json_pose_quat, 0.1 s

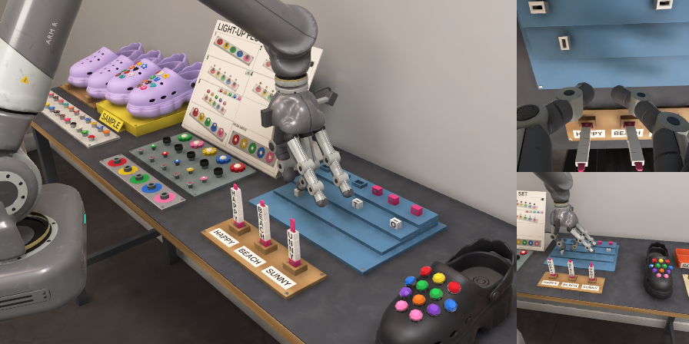R 563 141 90, -1 0 -100, 31 -95 0, 19, tips 0 -22 176, 30 121 161, 0 20 178, -30 125 157. Base. Camera 277 -920 666, 18 87 -45, 97 -23 -7
{"arm": {"position": [0.563, 0.141, 0.090], "rotation": [0.001, 0.988, 0.157, -0.006], "gripper": 0.019, "thumb": [0.000, -0.022, 0.176], "index": [0.030, 0.121, 0.161], "middle": [0.000, 0.020, 0.178], "ring": [-0.030, 0.125, 0.157]}, "base": [0.000, 0.000, 0.000]}

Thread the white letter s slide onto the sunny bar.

{"arm": {"position": [0.579, 0.187, 0.068], "rotation": [0.000, 0.988, 0.153, 0.001], "thumb": [0.000, -0.023, 0.176], "index": [0.030, 0.124, 0.157], "ring": [-0.030, 0.125, 0.156]}}
